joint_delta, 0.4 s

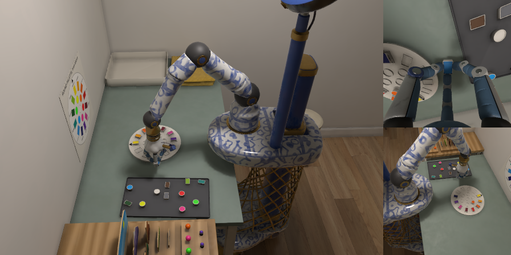R joints -17 38 3 110 -3 32 -15, 476 144 74, 1 1 -100, 81 59 1, 18, tips 0 -16 147, 17 10 147, -13 8 146. Torso joints 574. Base. Camera 347 1234 1262, -3 -74 -67, -100 4 0

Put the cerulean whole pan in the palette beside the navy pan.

R560465464592544446545485t500507497i492493496m504498498 B500500500
